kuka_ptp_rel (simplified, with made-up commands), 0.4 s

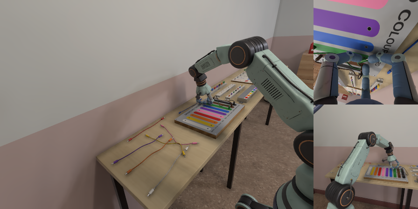R joints 24 33 72 -16 65 6, 504 -308 27, -15 -30 -94, 93 -38 -3, 18, tips 0 -18 133, 13 7 131, -16 10 133. Torso joints 87. Base. Camera 53 584 495, 66 -62 -42, -72 -69 -9

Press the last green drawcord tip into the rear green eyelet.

PTP_REL {A1 3.10, A2 0.05, A3 -1.43, A4 8.23, A5 1.33, A6 6.92}
GRIP(22.6)
SET_index({index_x 3.8, index_y 2.0, index_z 1.2})
